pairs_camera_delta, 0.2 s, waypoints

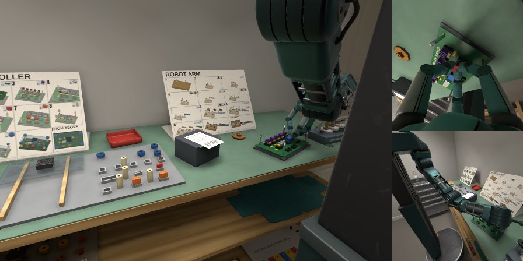R 394 13 871, -34 88 33, 58 47 -66, 0, tips 0 -13 152, 6 3 149, -5 3 149. Base. Camera 365, 3 -93 -36

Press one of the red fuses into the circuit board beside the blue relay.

position x=+0 y=+4 z=+2 rotation rx=-0.3 ry=+1.3 rz=-0.5 grip=+18 thumb thumb_x=+0 thumb_y=+25 thumb_z=-15 index index_x=-23 index_y=-13 index_z=-19 middle middle_x=+22 middle_y=-13 middle_z=-18 | base forward=+0 left=+0 turn_left=+0.0
